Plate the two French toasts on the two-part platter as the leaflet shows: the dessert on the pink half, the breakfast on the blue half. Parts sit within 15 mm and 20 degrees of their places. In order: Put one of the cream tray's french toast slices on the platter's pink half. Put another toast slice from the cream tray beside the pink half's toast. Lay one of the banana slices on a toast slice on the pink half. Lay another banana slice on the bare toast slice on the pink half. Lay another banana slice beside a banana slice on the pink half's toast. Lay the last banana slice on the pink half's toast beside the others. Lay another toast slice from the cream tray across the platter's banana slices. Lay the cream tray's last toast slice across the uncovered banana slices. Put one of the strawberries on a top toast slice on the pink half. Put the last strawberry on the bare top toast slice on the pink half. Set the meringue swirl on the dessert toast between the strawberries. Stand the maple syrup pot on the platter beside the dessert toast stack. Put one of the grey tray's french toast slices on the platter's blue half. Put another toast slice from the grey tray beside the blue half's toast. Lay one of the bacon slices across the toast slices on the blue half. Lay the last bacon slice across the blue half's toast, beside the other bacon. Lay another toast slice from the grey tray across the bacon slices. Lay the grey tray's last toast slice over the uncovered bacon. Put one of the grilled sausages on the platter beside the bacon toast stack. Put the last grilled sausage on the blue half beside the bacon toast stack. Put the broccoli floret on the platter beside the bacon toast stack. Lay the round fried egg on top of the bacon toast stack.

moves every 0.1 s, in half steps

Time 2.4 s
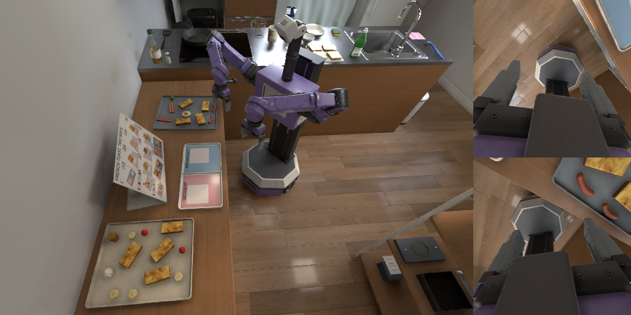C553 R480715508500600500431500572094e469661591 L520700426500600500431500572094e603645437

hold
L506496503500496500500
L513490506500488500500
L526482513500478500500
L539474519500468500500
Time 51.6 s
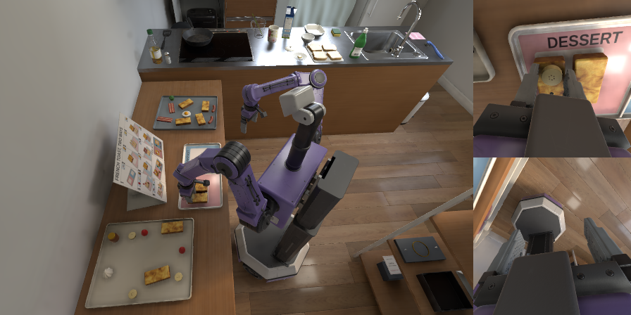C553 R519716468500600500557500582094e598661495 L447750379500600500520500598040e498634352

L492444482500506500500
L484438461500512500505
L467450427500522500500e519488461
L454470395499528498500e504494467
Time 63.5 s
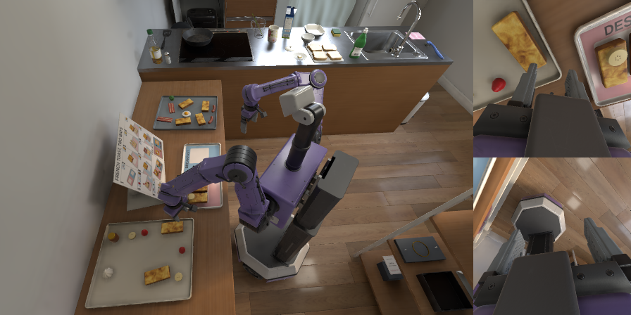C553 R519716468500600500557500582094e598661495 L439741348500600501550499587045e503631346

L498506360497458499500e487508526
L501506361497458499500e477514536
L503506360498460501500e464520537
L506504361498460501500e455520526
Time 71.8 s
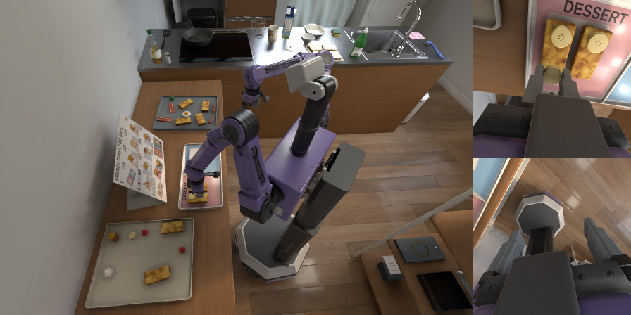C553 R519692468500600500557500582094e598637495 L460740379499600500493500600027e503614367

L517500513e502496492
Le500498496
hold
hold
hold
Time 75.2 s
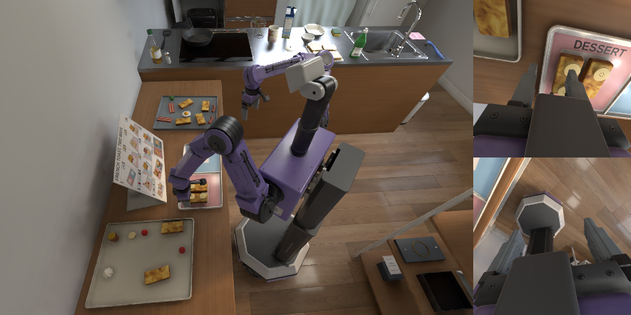C553 R519692468500600500557500582094e598637495 L443740367501600501493499600045e491615360

L397506409
L397506409
L395506410
L394506411
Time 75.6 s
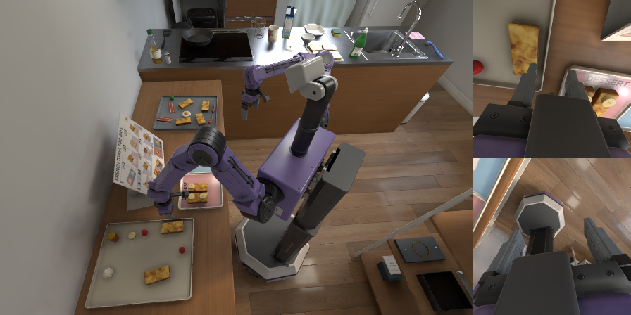C553 R519692468500600500557500582094e598637495 L427741352501600501493499600045e480619352

L391508415
L387508419
L384506426499498503500
L378506436
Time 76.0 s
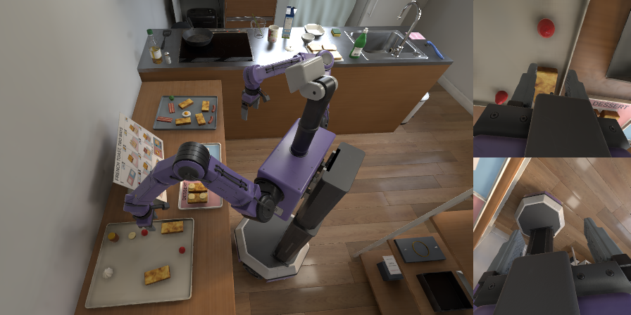C553 R519692468500600500557500582094e598637495 L408742340501600501493499600045e469626345

L377506446
L384510458
L395514470
L420522481
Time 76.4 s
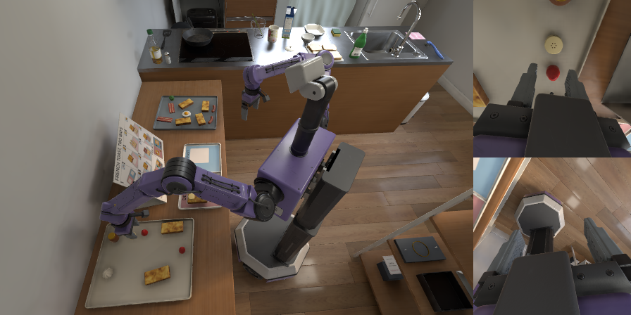C553 R519692468500600500557500582094e598637495 L390744333501600501493499600045e459638340

L444526491
L468522497
hold
hold
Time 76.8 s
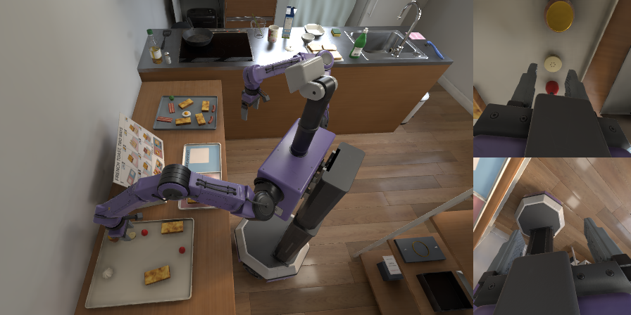C553 R519692468500600500557500582094e598637495 L385747332500600501493500600045e454645338

hold
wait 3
L499500503
hold
hold
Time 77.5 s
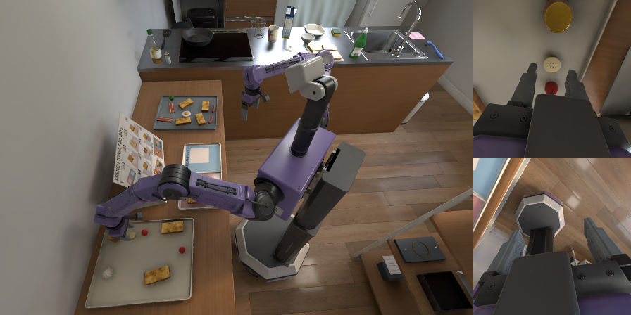C553 R519692468500600500557500582094e598637495 L385747332500600501493499600045e454645339

hold
hold
L502504499
L502508499499498498500
L502512499
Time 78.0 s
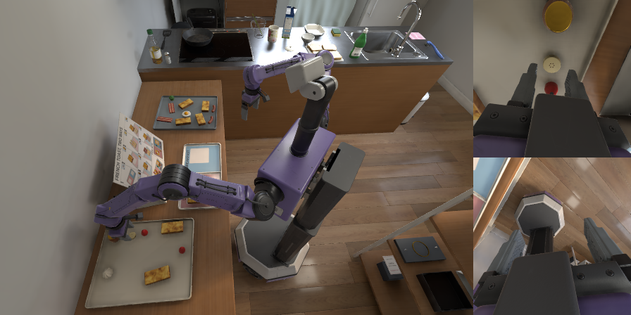C553 R519692468500600500557500582094e598637495 L385748332500600500492500600045e454646339

L502514499
L502514499
L502516499
L500514500
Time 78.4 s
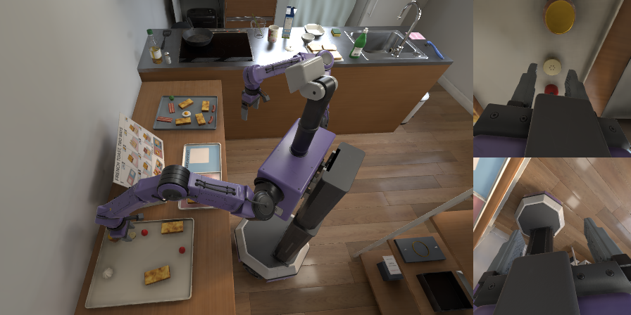C553 R519692468500600500557500582094e598637495 L385750332501600500492500600045e453647339

L500514500
L500514500
L500516500498500501497
L500516500498500501496
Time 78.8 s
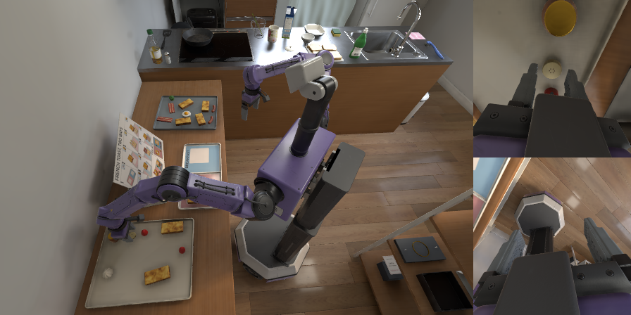C553 R519692468500600500557500582094e598637495 L385753332500600500492500600041e453649339

L500514500
L500514500500500500497
L500514500
L500514500
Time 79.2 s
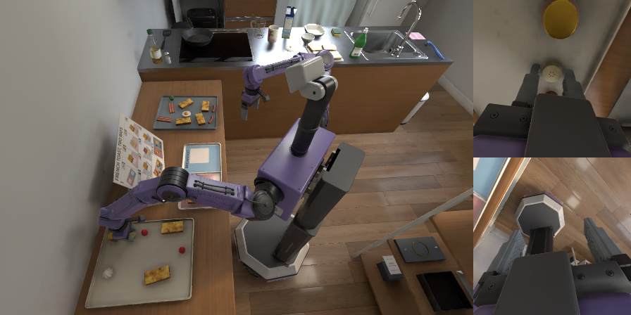C553 R519692468500600500557500582094e598637495 L385755332500600500492500600038e452650339

L500514500
L500510500
hold
hold
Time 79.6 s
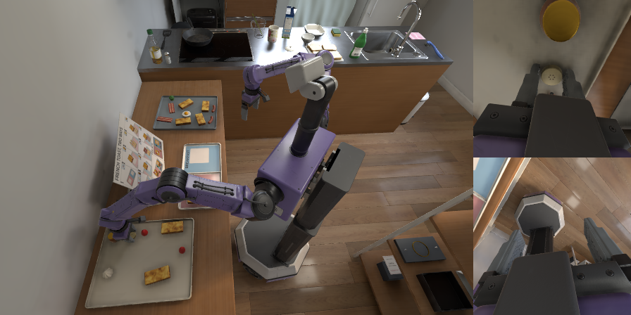C553 R519692468500600500557500582094e598637495 L385756332500600500492500600038e452651339

L502500499500500500497
L502500499500500500496
hold
L500500500500500500497
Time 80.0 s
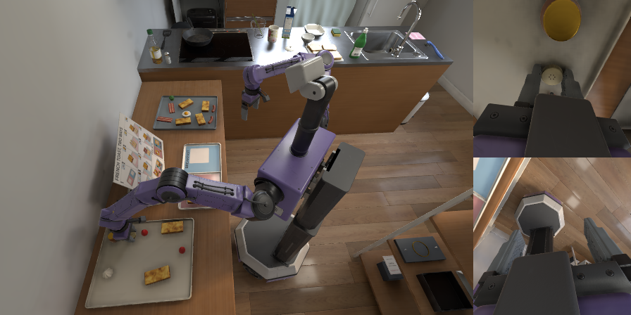C553 R519692468500600500557500582094e598637495 L385757332500600500492500600032e452651339

hold
L500500500500500500497
hold
hold
hold
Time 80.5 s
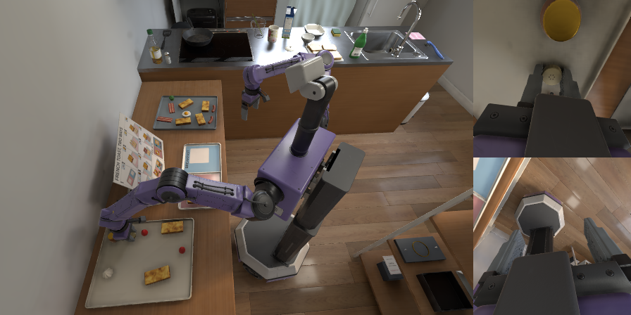C553 R519692468500600500557500582094e598637495 L385757332500600500492500600029e452651339

hold
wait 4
L502484499
L502466499
L500440500e516462504
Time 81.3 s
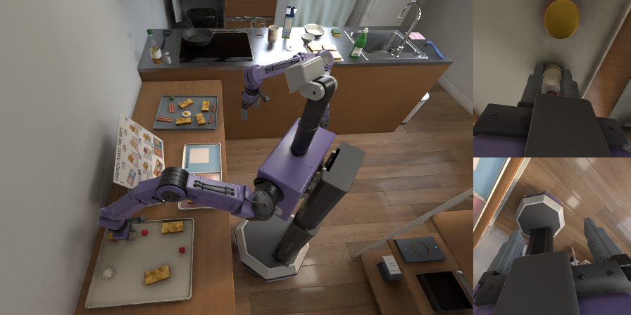C553 R519692468500600500557500582094e598637495 L385754332500600500492500600029e452650339

L504422500e524450505
L524412509500502500500e537430509
L551414521500504500500e552416514
L583438533500508500500e563410522
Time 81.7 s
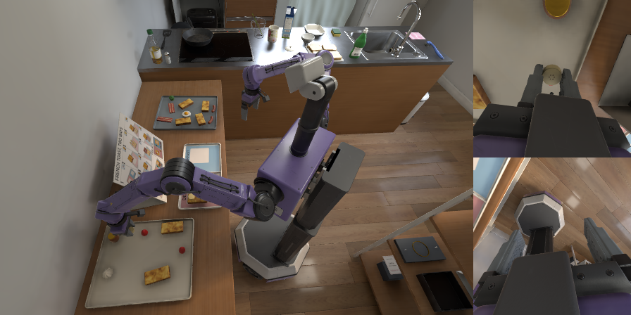C553 R519692468500600500557500582094e598637495 L389740334500600500493500600029e457640340

L606464545500510500500e569414527
L620486556502510499500e567426533
L621498567501512497500e566436538
L617504576499512498500e563448542
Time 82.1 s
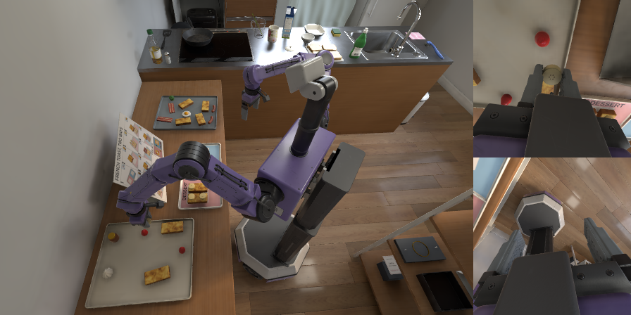C553 R519692468500600500557500582094e598637495 L408737343499600500499500600029e469627345

L613506585499512498500e563456545
L607506591499512498500
L603506595499512498500
L601506599502512499500
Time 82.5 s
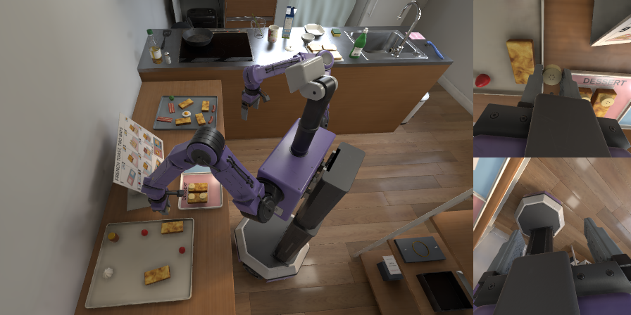C553 R519692468500600500557500582094e598637495 L425738358499600500506500600029e479620353

L599506600502512499500
L597506601502510499500
L595506602499510498500
L595506602500512500500
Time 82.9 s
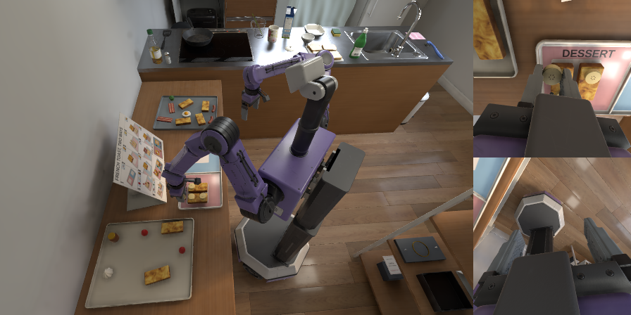C553 R519692468500600500557500582094e598637495 L441739374499600500512500599029e489617361

L594506600502512499500
L591506591502512499500
L583506581502510499500e542498525
L568504562e531498514
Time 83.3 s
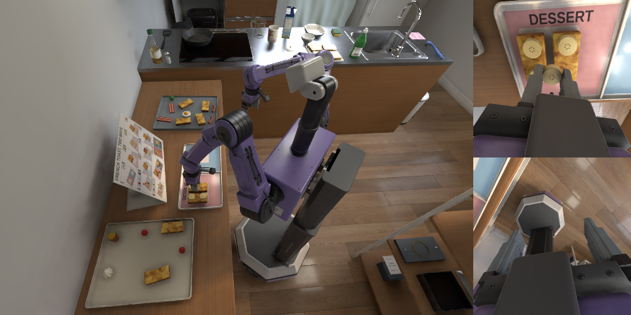C553 R519692468500600500557500582094e598637495 L455740389499600500518500598029e498616367

L551502549501506497500e516498504
L530502529e507498500
Le501498497
hold
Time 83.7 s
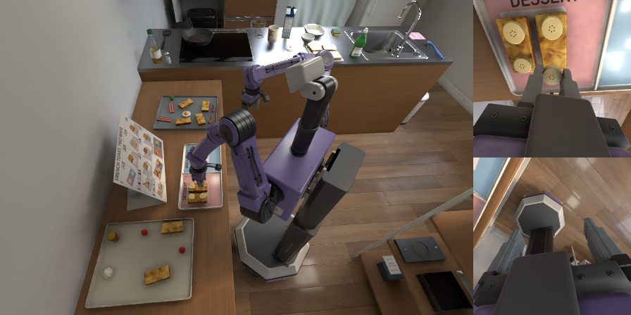C553 R519692468500600500557500582094e598637495 L460740393500600500520500598029e500616368

hold
hold
L501516502
L502534503
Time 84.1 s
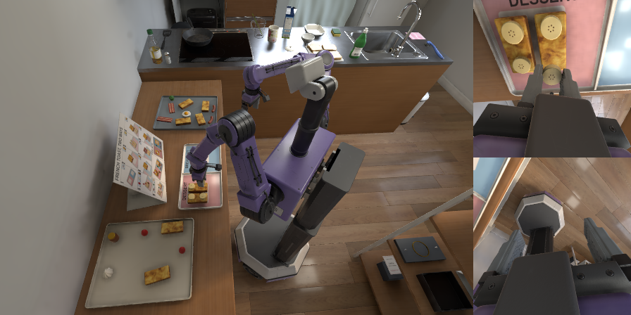C553 R519692468500600500557500582094e598637495 L460741394500600500520500598029e500616368

L501544502
L501546502
L500538500
L500530500
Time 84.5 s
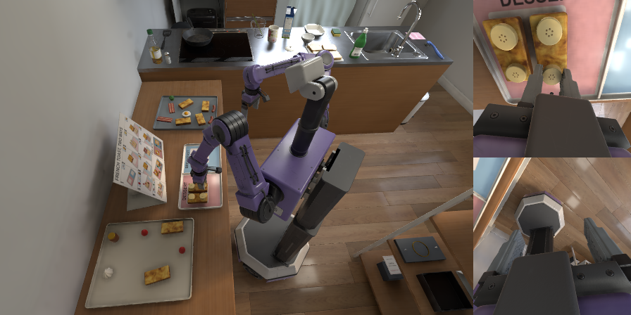C553 R519692468500600500557500582094e598637495 L460749394500600500520500598029e495620372

L500520500
L502514499
L500506500501500502500
hold
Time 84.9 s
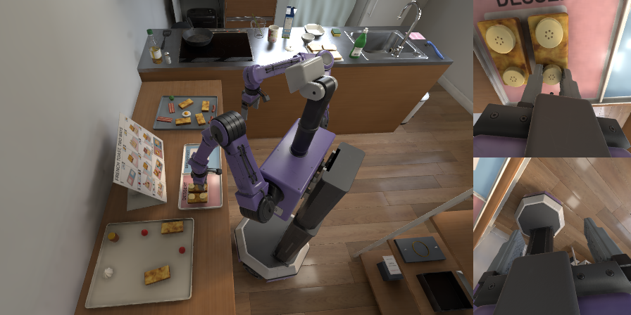C553 R519692468500600500557500582094e598637495 L460751394500600500520500598029e493622373

hold
hold
L502500499500500500511
hold
hold
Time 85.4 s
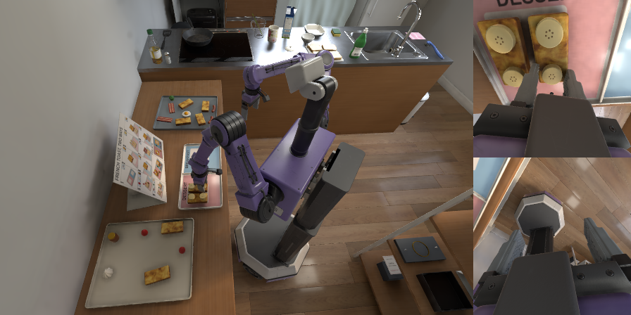C553 R519692468500600500557500582094e598637495 L460751394500600500520500598040e494621373

L500500500
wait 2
L500484500
L498466497
L491448484500498500500
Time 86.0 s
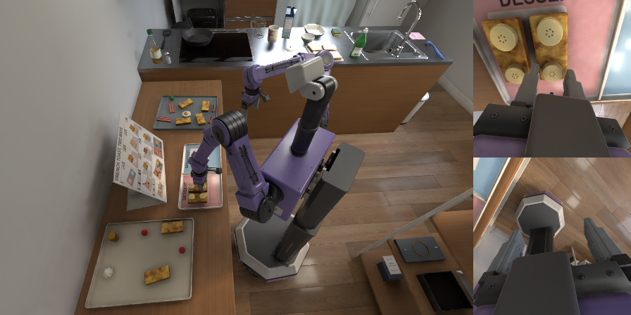C553 R519692468500600500557500582094e598637495 L460748394500600500520500598040e495620372

L480440465500494500521
L461450432500490500500
L445468405499486498500
L434486385499482498500
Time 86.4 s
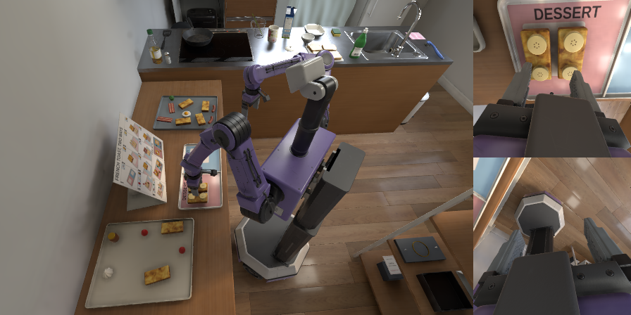C553 R519692468500600500557500582094e598637495 L454740383500600501514499599061e496615364

L433498375499480498500
L434504369498480501500
L438506367498482501500
L441508365498482501500
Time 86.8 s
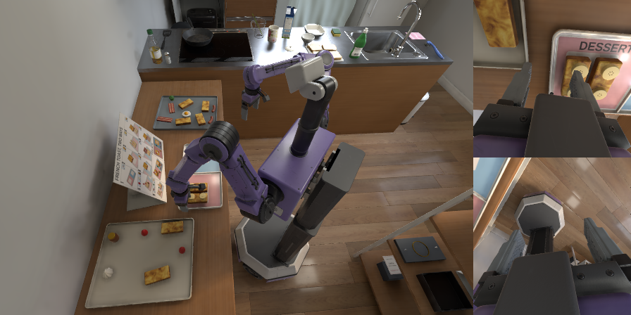C553 R519692468500600500557500582094e598637495 L443740362500600501504499600061e488615354

L443508364498482501500
L447508362498480501500
L448506361498480501500
L452506359498480501500
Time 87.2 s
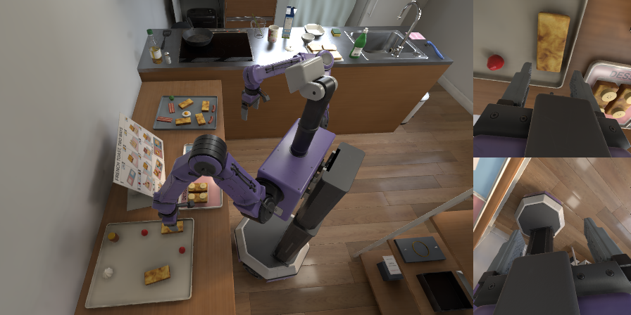C553 R519692468500600500557500582094e598637495 L434741340500600501493499600061e481616342

L453506358497482499500
L457508356497482499500
L460508357497480499500
L463506355498480501500
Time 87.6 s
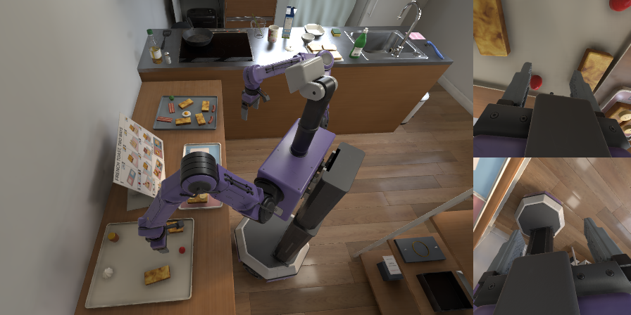C553 R519692468500600500557500582094e598637495 L427743318501600501482499598061e476619330

L467508358498482501500
L474516370498484501500
L480528389498486501500
L486536418498488501500
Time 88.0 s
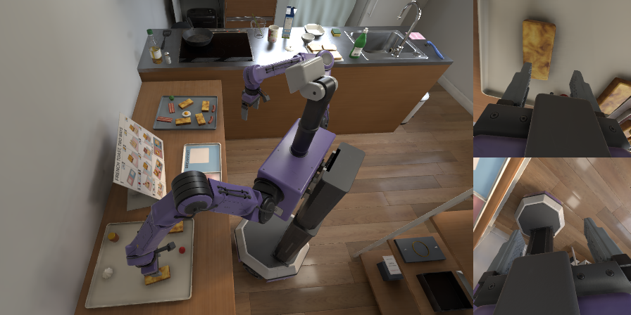C553 R519692468500600500557500582094e598637495 L423745297501600501474499596061e472625319

L489536444
L494526469
L498514485498498501500
hold
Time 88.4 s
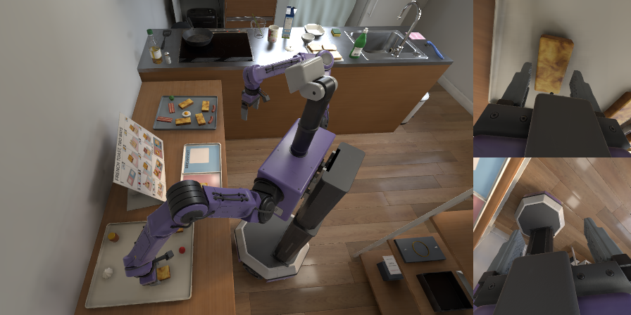C553 R519692468500600500557500582094e598637495 L422750292500600500471500596061e469629315

hold
hold
L500502500
L499506498
L499508498
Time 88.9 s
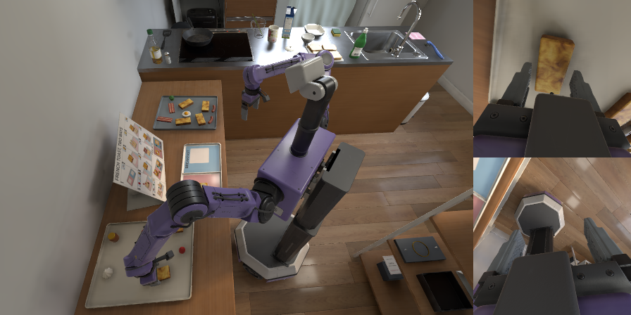C553 R519692468500600500557500582094e598637495 L422750292500600500471500596061e469629315

L499510498
L500512500
L500512500
L500512500498500501497
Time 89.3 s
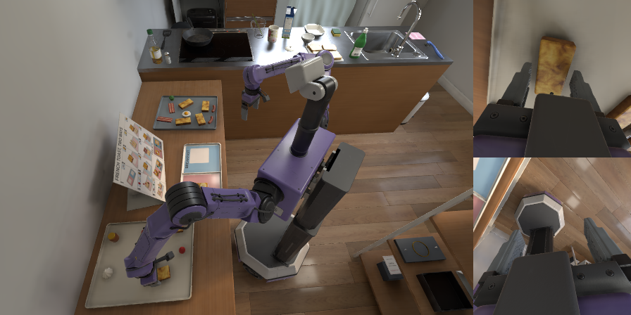C553 R519692468500600500557500582094e598637495 L422752292500600500471500596061e468630314

L500512500
L500512500500500500497
L500512500
L500512500
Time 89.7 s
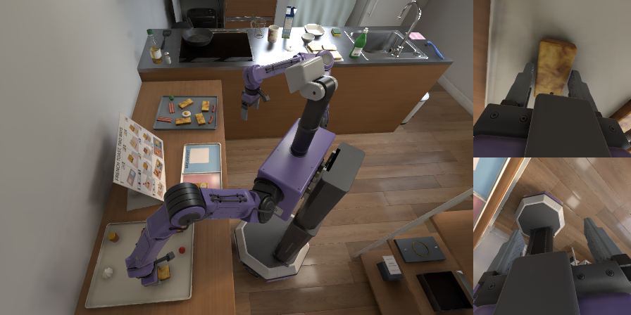C553 R519692468500600500557500582094e598637495 L422754292500600500471500596055e467632314

L500512500
L500510500
hold
L500502500500500500497
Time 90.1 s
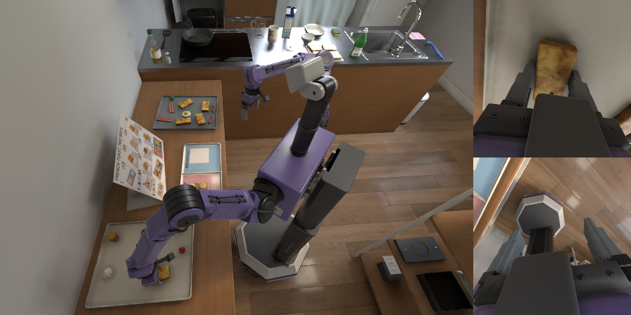C553 R519692468500600500557500582094e598637495 L422756292500600500471500596055e466633314

hold
L500500500500500500497
hold
L500500500500500500497
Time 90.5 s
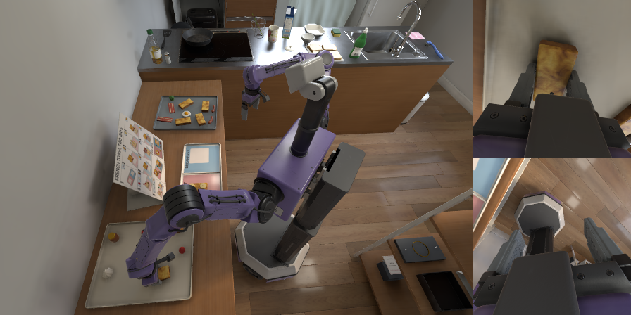C553 R519692468500600500557500582094e598637495 L422756292500600500471500596049e466633314

hold
hold
L502500499500500500497
hold
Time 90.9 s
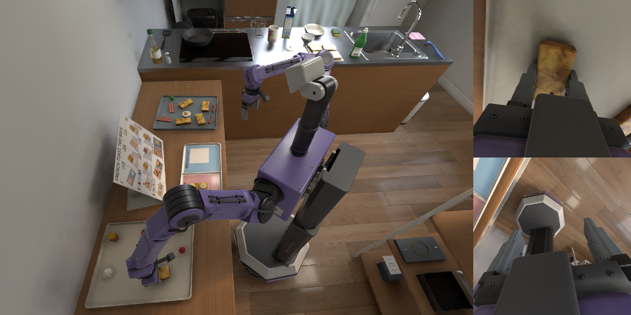C553 R519692468500600500557500582094e598637495 L422756292500600500471500596045e466633313

hold
hold
L500502500500500500497
L500502500500500500496
L500500500500500500508
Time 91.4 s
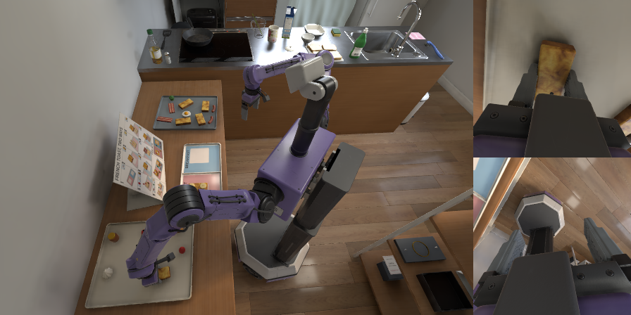C553 R519692468500600500557500582094e598637495 L422756292500600500471500596043e466633313

hold
L500500500500500500508
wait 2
L500484500
L501464502500498500500
L502440512500494500500
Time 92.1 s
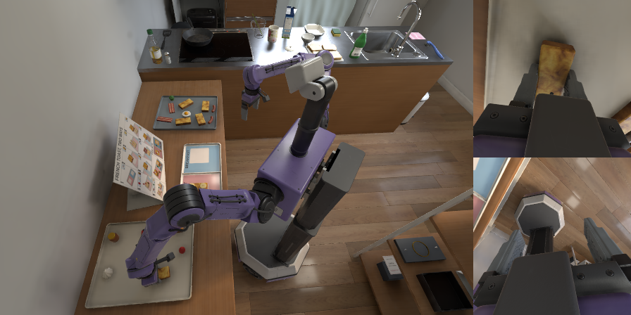C553 R519692468500600500557500582094e598637495 L422754292500600500471500596042e467631314

L507426528500488500500
L516434560500476500500
L524450590500464500500
L529470610500456500500
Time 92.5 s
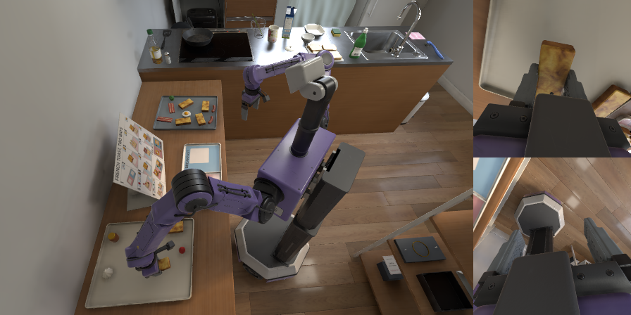C553 R519692468500600500557500582094e598637495 L424743300500600500460500592042e472623322

L529482619500452500500
L531490623501450497500
L532492625502450499500
L532494625502450499500
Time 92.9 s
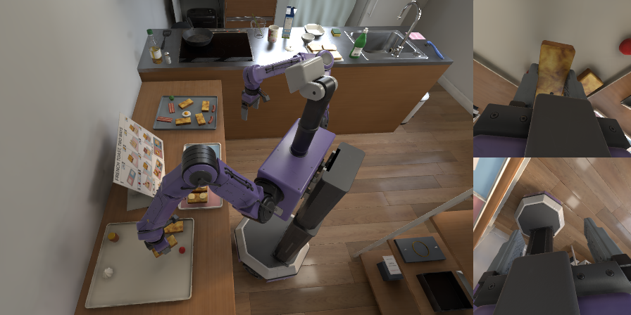C553 R519692468500600500557500582094e598637495 L429741319500600499437500577042e476619338

L534494624500450500500
L534494624500450500500
L531494623502450499500
L531494623502450499500
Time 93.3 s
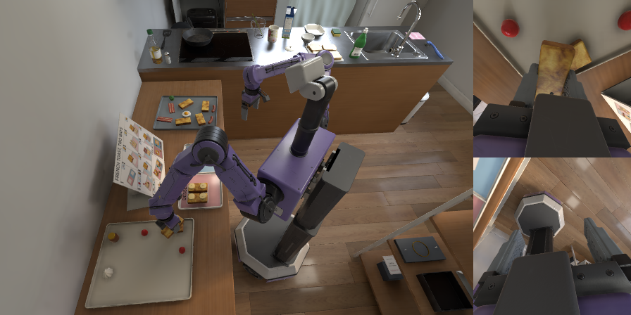C553 R519692468500600500557500582094e598637495 L434739339500600499418500557042e483618354

L531494623502450499500
L532494625502450499500
L532494625502450499500
L532494625502450499500e549504550
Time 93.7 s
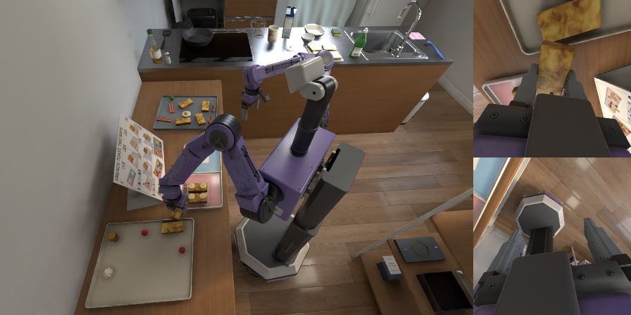C553 R519692468500600500557500582094e598637495 L439739359500600499405500531042e492619367

L532494625502450499500e540498530
L529492615502452499500e529496514
L525492603503458501500e521496509
L520494583503466501500e513498502
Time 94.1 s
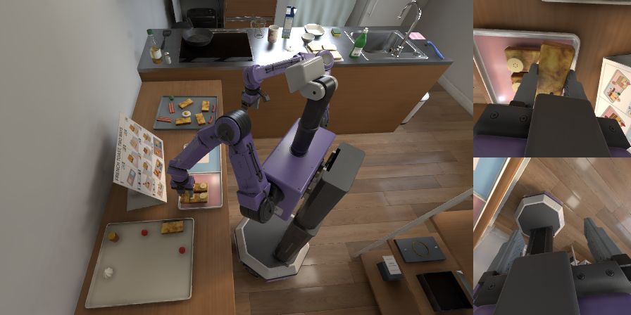C553 R519692468500600500557500582094e598637495 L444738378501600499400501505042e498619372

L513496564501476502500e506498499
L508498539500486500500
hold
hold
